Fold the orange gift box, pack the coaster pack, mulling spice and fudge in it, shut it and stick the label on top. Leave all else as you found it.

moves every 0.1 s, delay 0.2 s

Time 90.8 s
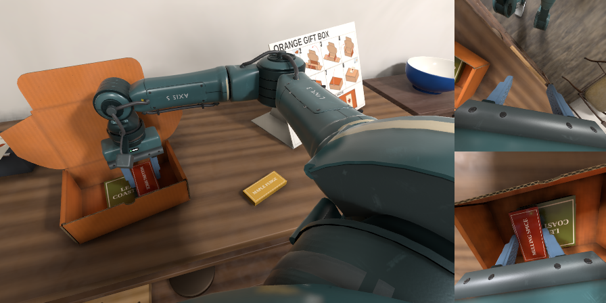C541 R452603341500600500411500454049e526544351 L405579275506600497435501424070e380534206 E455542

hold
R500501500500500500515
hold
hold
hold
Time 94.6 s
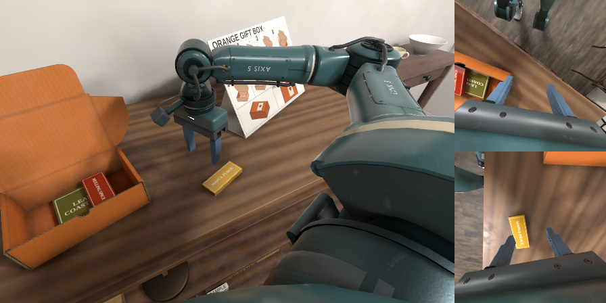C541 R488589349500600500419500559064e560538350 L405580275506600497435501424070e380534204 E455542

hold
hold
hold
hold
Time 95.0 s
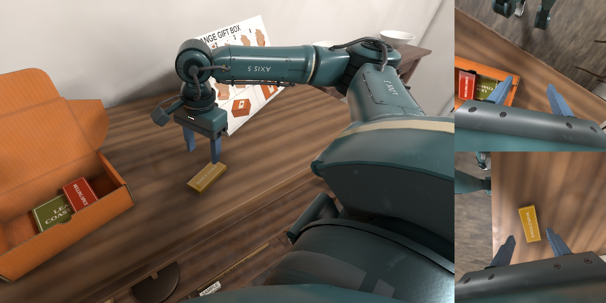C541 R487589349499600500419500558064e563538348 L405580275506600497435501424070e380534206 E455542

R500500500
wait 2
E508500
E531502
E564504
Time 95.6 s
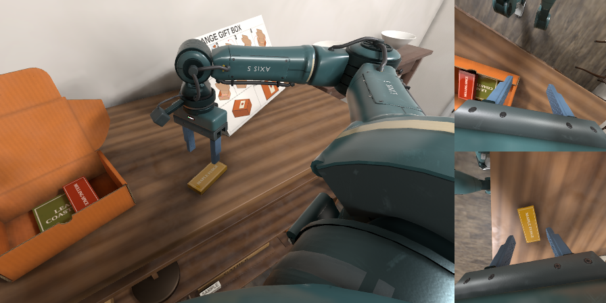C541 R488589349500600500419500559064e563538348 L405580275506600497435501424070e380534206 E455542

E595507
E613508
E615509
E598507
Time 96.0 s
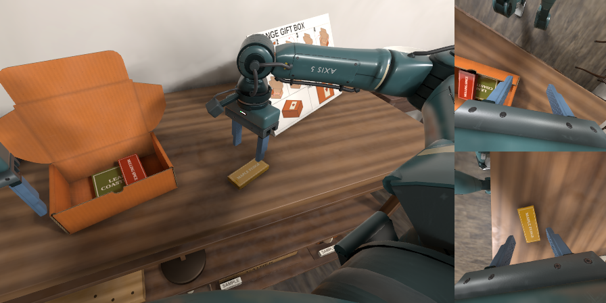C543 R522588348500600500439500579064e593538326 L422579301505600495416501445070e378534241 E472543

E567505
hold
hold
hold
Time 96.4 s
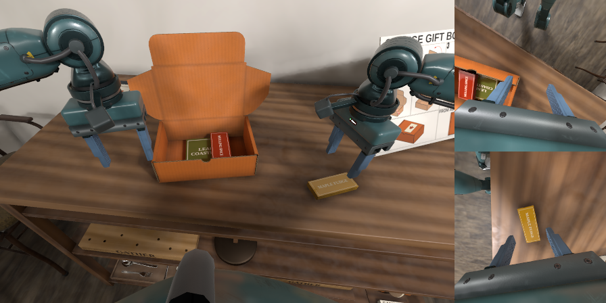C544 R566588331500600500474500597064e623537283 L455579326502600494402501482070e392533289 E494545

hold
hold
hold
R502509500
R504518499
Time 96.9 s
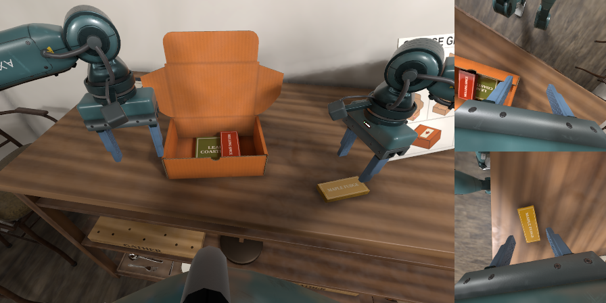C544 R569588329500600500477500597064e625537280 L458579328502600494401501485070e394533292 E496545

R505527499500501500500
R505532499
R504529500
R502524500
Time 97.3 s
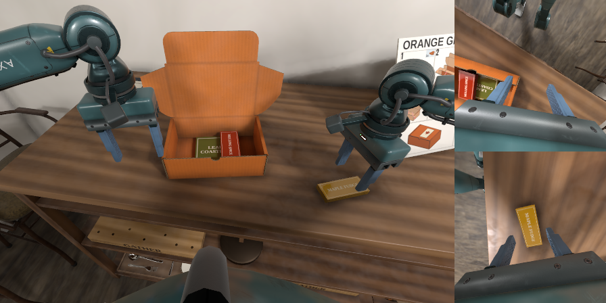C544 R570597329500600500478500598064e625539278 L458579328502600494401501485070e394533292 E496545

R500519500
R500514500
R500507500
hold
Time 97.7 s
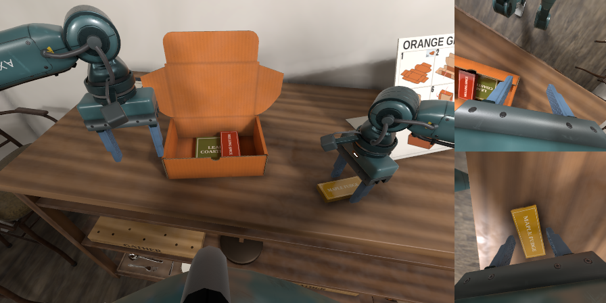C544 R571607329500600500478500598064e625543278 L458579328502600494401501485070e394533292 E496545

hold
R500500500
R500500500500500500497
hold
R500500500500500500497
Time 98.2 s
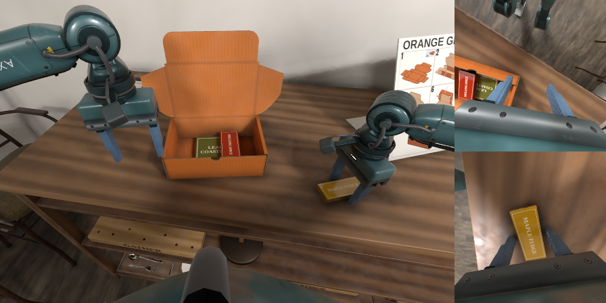C544 R571608329500600500478500598063e625543278 L458579328502600494401501485070e394533292 E496545

hold
R500500500500500500497
hold
R500500500500500500497
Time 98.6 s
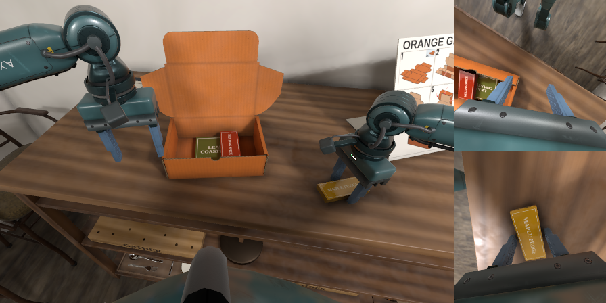C544 R571608329500600500478500598055e625543278 L458579328502600494401501485070e394533292 E496545

hold
R500500500500500500497
hold
R500500500500500500497
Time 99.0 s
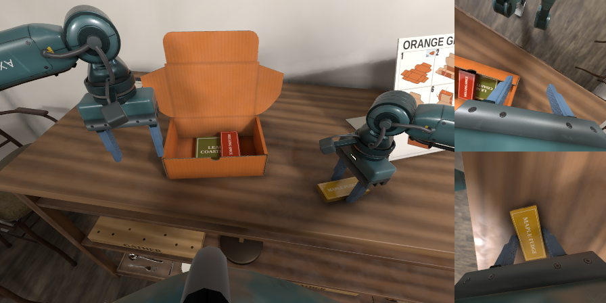C544 R571608329500600500478500598049e625543278 L458579328502600494401501485070e394533292 E496545

hold
R500500500500500500497
hold
R500498500 L499499499
R500491500 L494495494502498500500
R499481501500500500497 L488490488504496499500
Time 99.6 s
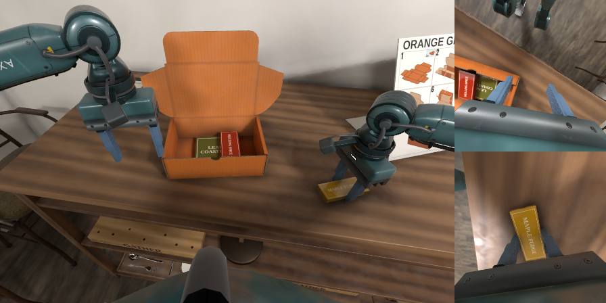C544 R571608329500600500478500598044e625543278 L458579328502600494401501485070e393533292 E496545

R497468501 L481485480506494498500
R493458502500498500500 L477481475507492498500
R478456507500490499500e489486520 L480483478507493499500
R463458513500482499500e478485533 L486489485504495499500
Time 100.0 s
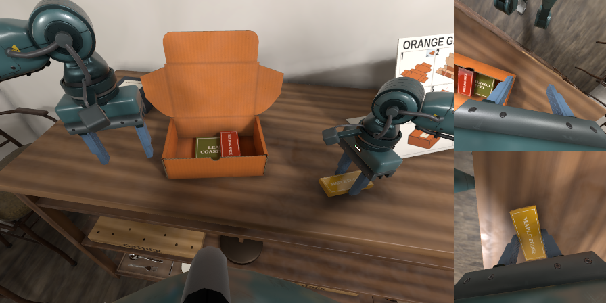C544 R570600329500600500478500598044e625541278 L453575322504600500402504480070e387532285 E496545

R455461516500479500500e469485539 L493495494
R452464516500478500500e464484539 L498499499500500500500
R450469517500476500500
R446475518500475500500 L500500500
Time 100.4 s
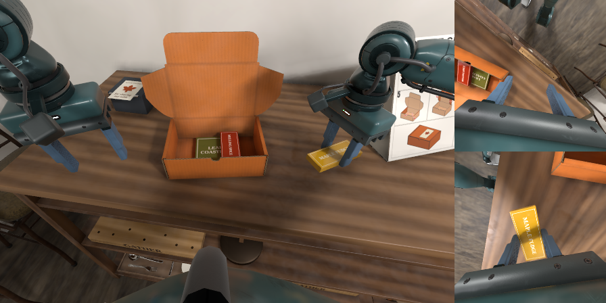C544 R556581334500600500456500590044e617535291 L447569316505600507404507472070e380531276 E496545

R443485519500474500500
R443494519500473501500
R443501519500473501500
R441507520500472500500
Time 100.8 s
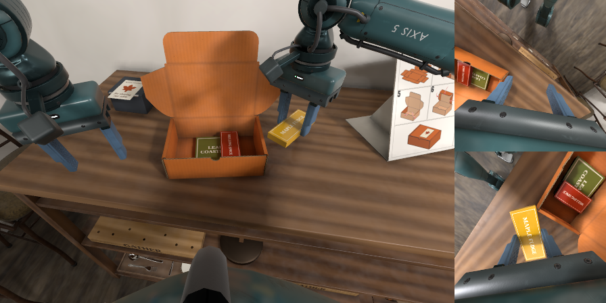C544 R533570342501600500426501567044e597530307 L447569316505600507404507473070e380530276 E496545

R442514520501473500500
R444520519501474501500
R449522517501476501500
R455520516501479500500
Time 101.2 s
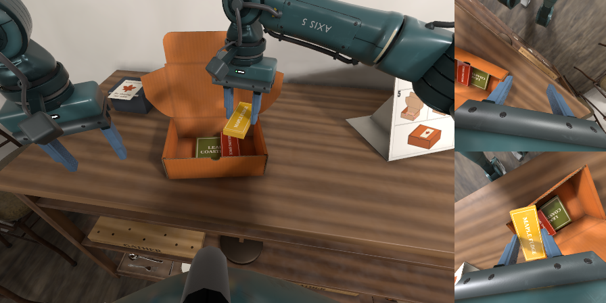C544 R507573351501600499405501531044e572530316 L447569316505600507404507473070e380530276 E496545

R466515512501485500500
R479511508501490501500
R491506505
R498502502500499500500
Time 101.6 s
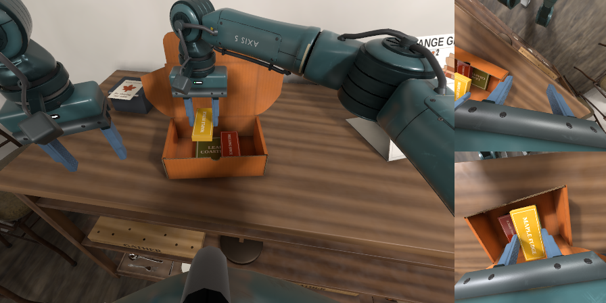C544 R487581357501600499400501500044e550533317 L447569316505600507404507473070e380530276 E496545

hold
hold
R501510501
R501521503501501501500
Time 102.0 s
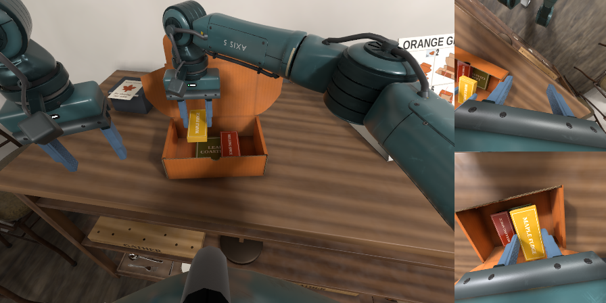C544 R484582358500600500400500495044e546534317 L447569316505600507404507473070e380530276 E496545

R500530504
R500533504
R500529503
R500522502
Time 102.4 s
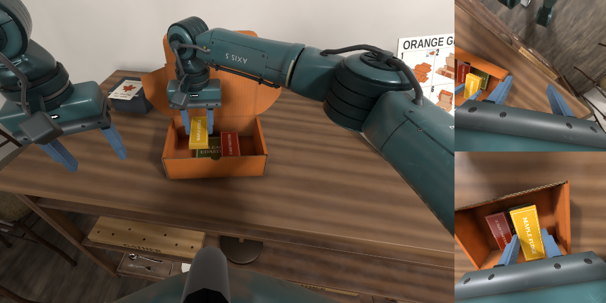C544 R485590359500600501400500496044e547538317 L447569316505600507404507473070e380530276 E496545

R500517501
R500513500
R500507500
hold
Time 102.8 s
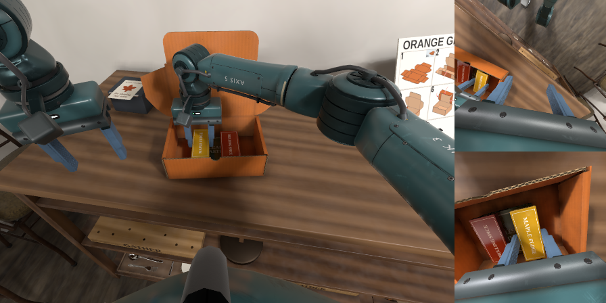C544 R485601360500600500400500496044e546543316 L447569316505600507404507473070e380530276 E496545

hold
R500500500500500500515 L500500500500500500497
hold
L500500500500500500497
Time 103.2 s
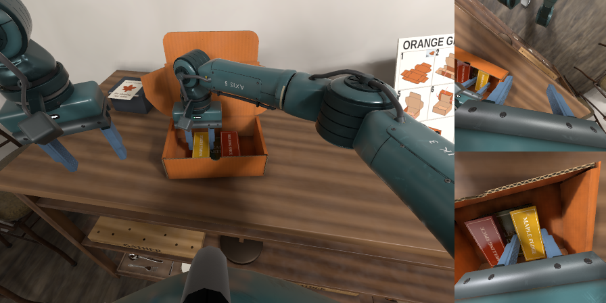C544 R485603360500600500400500496044e546544316 L447569316505600507404507473070e380530276 E496545

hold
L500500500500500500497
hold
L500500500500500500497
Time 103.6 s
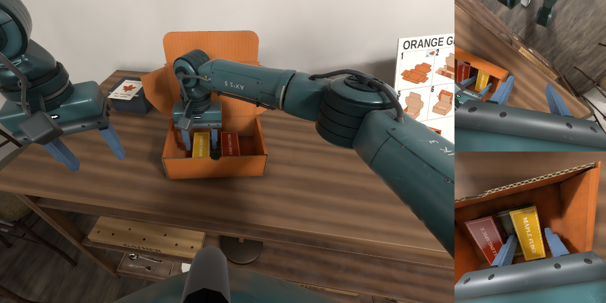C544 R485603360500600500400500496059e546544316 L447569316505600507404507473061e380530276 E496545

hold
L500500500500500500497
hold
L500500500500500500497
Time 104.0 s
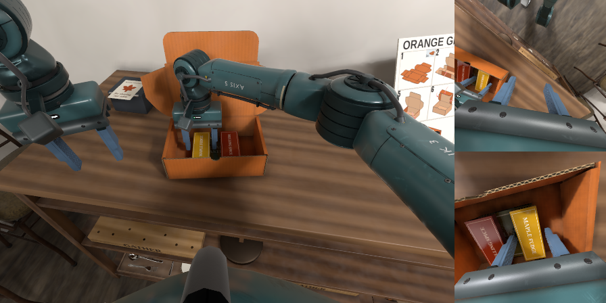C544 R485603360500600500400500496059e546544316 L447569316505600507404507473055e380530276 E496545

hold
L500500500500500500497
hold
L500500500500500500497
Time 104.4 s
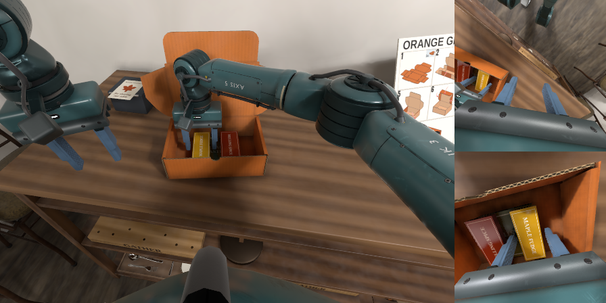C544 R485603360500600500400500496059e546544316 L447569316505600507404507473049e380530276 E496545

hold
L500500500500500500497
hold
L500500500500500500497
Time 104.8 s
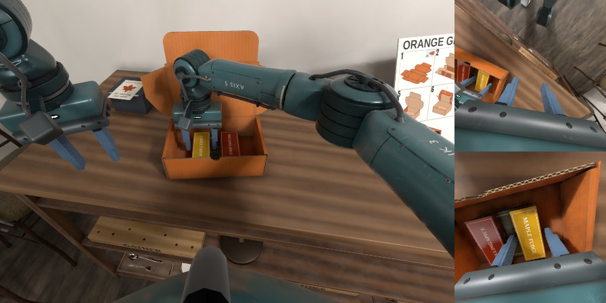C544 R485603360500600500400500496059e546544316 L447569316505600507404507473043e380530276 E496545

hold
L500500500500500500497
hold
L500500500500500500497
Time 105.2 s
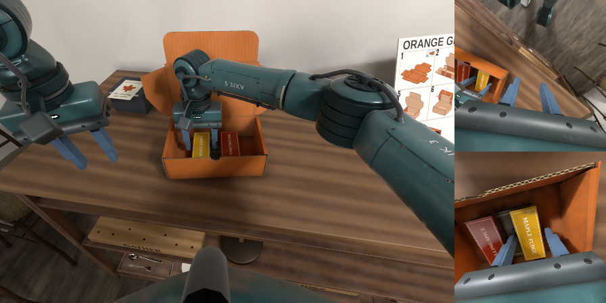C544 R485603360500600500400500496059e546544316 L447569316505600507404507473037e380530276 E496545

hold
R500499500 L500499501500499500497
R500493500 L501492506500496499500
R500485499 L501482512500492499500
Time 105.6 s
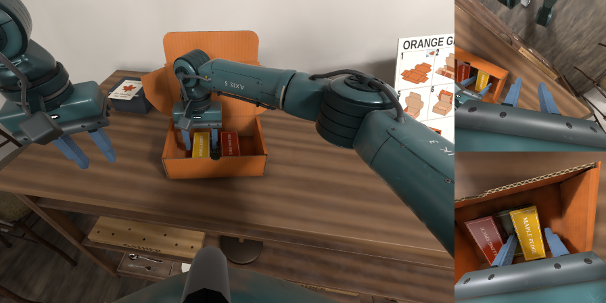C544 R485603360500600500400500496059e546544316 L447569316505600507404507473031e380530276 E496545

R500476498 L502469520500487498500
R501469497 L503458528500482496500
R504461497500502500500 L503453534500479495500
R509454497500505500500 L503452538500477495500e522474517
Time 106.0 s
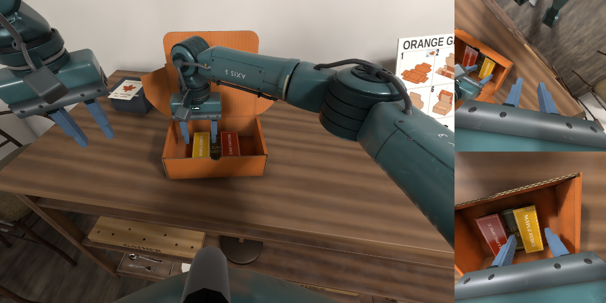C544 R485595360499600501400499496059e546541317 L447559323507599508410509458031e382527279 E496545

R520451500500514502500 L503463540499476495500
R531452503500523503500 L503478541499474495500
R538456505501527504500 L504492542499473494500
R539459505501527504500 L503501544499472494500
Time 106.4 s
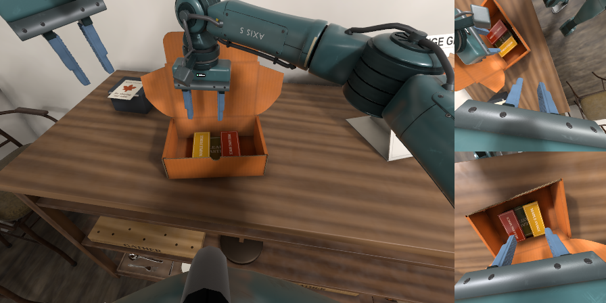C544 R491574359498600501401497512059e552531317 L449541340511599510431515429031e391518287 E496545

R539466506501527504500 L503509545498472494500
R538473507501527504500 L504516545498472493500
R538480508501527504500 L503522545498473493500
R537484508502527505500 L503524542498475494500
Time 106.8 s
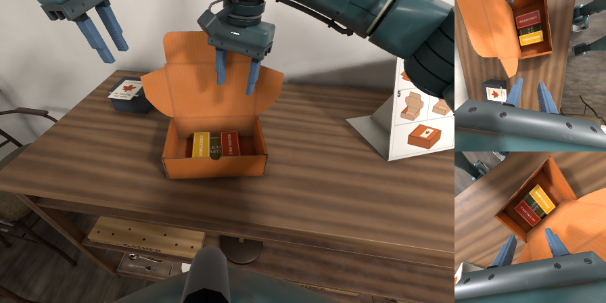C544 R508558361492600506414491551059e569524316 L450542359516598512469516406031e401516294 E496545

R537487510502527505500 L502521533498480495500
R535490513501526505500 L501515521499487497500
R526494517499526506500 L500508511500493499500
R517498522497526507500 L500504504
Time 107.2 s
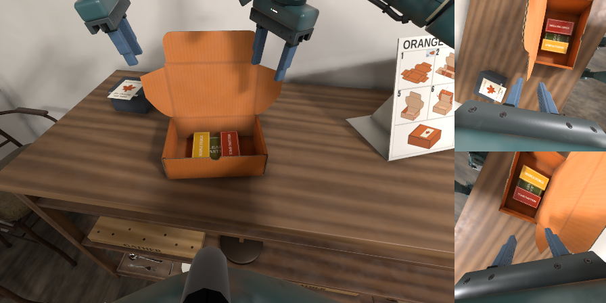C544 R525551365488599512443483580059e583522312 L452550374520597514503513401031e411520301 E496545

R510502526495525508500
R505503527495523508500
R503503521497518506500
R502503514498512504500
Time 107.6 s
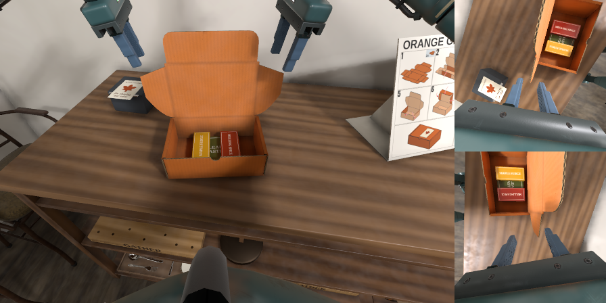C544 R532550375482598512480484597059e584522311 L452552376519597515507514401031e413520302 E496545

R501502507499506502500
hold
hold
hold
